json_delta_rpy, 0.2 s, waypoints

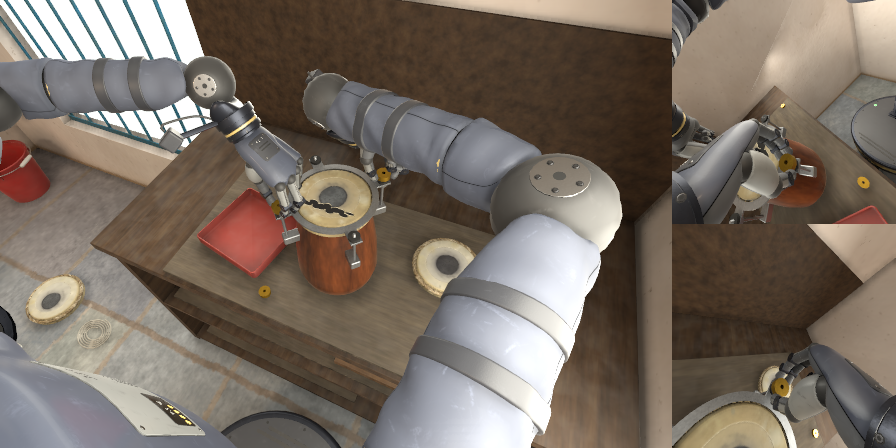R 613 -63 294, 0 -1 -100, 76 -65 0, 20, tips 16 29 124, 23 63 125, 6 63 125, -10 40 63, -21 39 56. L 467 79 294, 1 1 -100, 18 98 1, 19, tips 14 -30 124, 24 -64 126, 6 -64 125, -10 -40 62, -21 -40 56. Base. Camera 143 -209 789, 53 29 -80, 43 -90 -4

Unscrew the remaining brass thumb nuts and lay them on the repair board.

{"right": {"position": {"x": -0.7, "y": -0.4, "z": -0.2}, "rotation": {"roll": 0.5, "pitch": 0.2, "yaw": 21.5}, "grip": 0.05, "thumb": {"thumb_x": 0.0, "thumb_y": 16.0, "thumb_z": -4.0}, "index": {"index_x": -1.0, "index_y": -6.0, "index_z": -2.0}, "middle": {"middle_x": -0.1, "middle_y": -6.6, "middle_z": -2.5}, "ring": {"ring_x": -0.1, "ring_y": 0.1, "ring_z": -1.5}, "little": {"little_x": 0.0, "little_y": 0.0, "little_z": -2.0}}, "left": {"position": {"x": 0.1, "y": -0.1, "z": 0.8}, "rotation": {"roll": -0.7, "pitch": 0.3, "yaw": 21.5}, "grip": 0.04, "thumb": {"thumb_x": 2.1, "thumb_y": -15.8, "thumb_z": -5.2}, "index": {"index_x": -1.3, "index_y": 9.8, "index_z": -2.8}, "middle": {"middle_x": 0.2, "middle_y": 8.7, "middle_z": -2.7}, "ring": {"ring_x": 0.0, "ring_y": 0.0, "ring_z": -3.0}, "little": {"little_x": 1.0, "little_y": -1.0, "little_z": -2.0}}}
